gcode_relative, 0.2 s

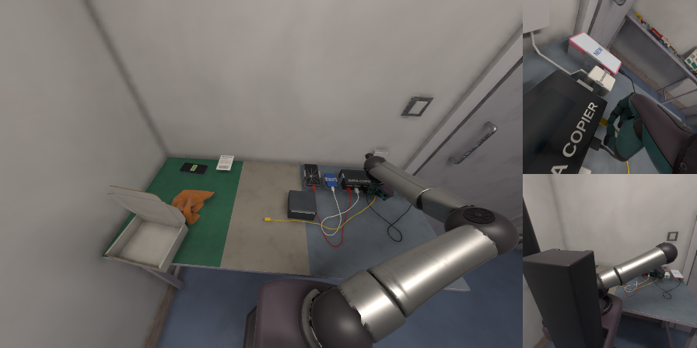R 575 -335 37, 3 8 -100, -1 -100 -8, 0, tips 16 40 106, 19 54 108, 7 43 67, -10 41 60, -21 40 53. Base. Camera 20 159 729, 68 7 -73, 10 -100 0

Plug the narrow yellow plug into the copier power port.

G91 G1 X-4.2 Y0.1 Z11.6 A-0.2 B0.0 C0.0 S6.7
M100 (thumb) -0.4 -6.9 2.3
M100 (index) -1.0 6.8 2.2
M100 (middle) -0.5 1.0 2.2
M100 (little) 0.0 -0.1 2.1
M100 (base) 0.4 0.0 0.1
